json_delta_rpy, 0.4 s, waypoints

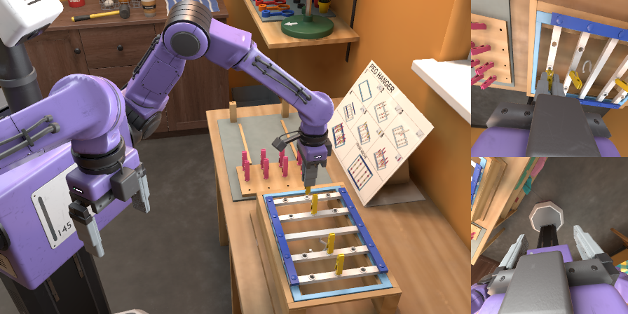R 345 -97 424, 0 0 -100, 0 -100 0, 94. L 460 421 181, 0 0 -100, 62 -78 0, 10. Base. Camera 752 -411 910, -42 68 -60, 86 51 -2

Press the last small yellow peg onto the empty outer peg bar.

{"right": {"position": {"x": 0.1, "y": 0.0, "z": 0.0}}, "left": {"position": {"x": 0.1, "y": 0.1, "z": -16.1}, "grip": 0.01}}
